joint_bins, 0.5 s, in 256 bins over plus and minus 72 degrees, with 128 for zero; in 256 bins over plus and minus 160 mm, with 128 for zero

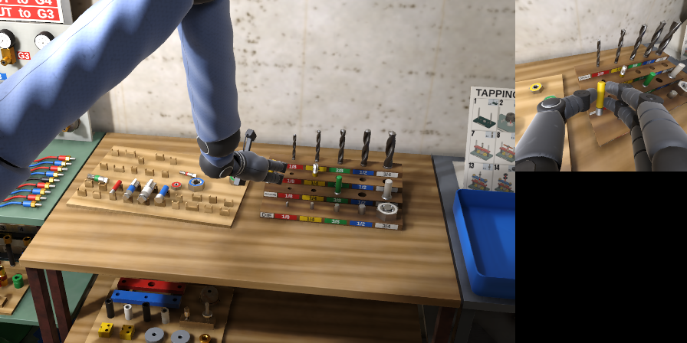R joints 16 131 -90 119 6 -44 -117, 188 -1054 119, 23 -83 -51, -96 -27 1, 8, tips 0 -16 176, 15 14 177, -15 14 178. Torso joints 663. Base. Camera -827 -118 967, 64 -56 -53, -66 -76 1

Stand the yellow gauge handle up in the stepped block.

121 110 114 116 179 91 104 0 128 128 128 128 128 128 128 128 128 128 128 128 128
